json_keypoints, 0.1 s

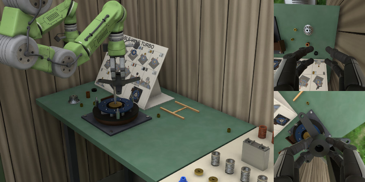R 448 -119 229, 1 0 -100, -60 -80 0, 31, tips 20 -23 146, 18 24 146, -18 24 145, -18 -24 146. L 480 296 186, 0 0 -100, -2 100 0, 29, tips 19 23 147, 18 -22 147, -18 -23 146, -18 23 147. Base. Camera -370 -1286 773, 56 72 -40, 78 -62 -3
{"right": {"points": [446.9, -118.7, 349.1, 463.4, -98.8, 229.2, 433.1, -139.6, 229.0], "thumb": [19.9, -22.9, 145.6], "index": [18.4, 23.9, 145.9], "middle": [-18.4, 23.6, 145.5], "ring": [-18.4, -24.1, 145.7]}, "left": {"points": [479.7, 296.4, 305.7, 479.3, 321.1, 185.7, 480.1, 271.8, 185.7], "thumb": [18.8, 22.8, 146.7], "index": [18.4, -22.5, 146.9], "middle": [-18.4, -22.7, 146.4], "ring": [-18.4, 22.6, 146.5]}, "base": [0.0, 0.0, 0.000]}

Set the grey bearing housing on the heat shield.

{"right": {"points": [433.4, -90.2, 360.7, 442.0, -74.9, 240.6, 424.0, -106.2, 240.8], "thumb": [17.9, 11.3, 128.2], "index": [19.4, -24.1, 116.9], "middle": [-16.4, -22.4, 117.5], "ring": [-16.9, 22.9, 116.7]}, "left": {"points": [479.4, 296.5, 305.8, 479.1, 321.0, 185.8, 480.0, 272.2, 185.8], "index": [18.4, -22.6, 146.9], "middle": [-18.4, -22.8, 146.3], "ring": [-18.4, 22.7, 146.5]}}
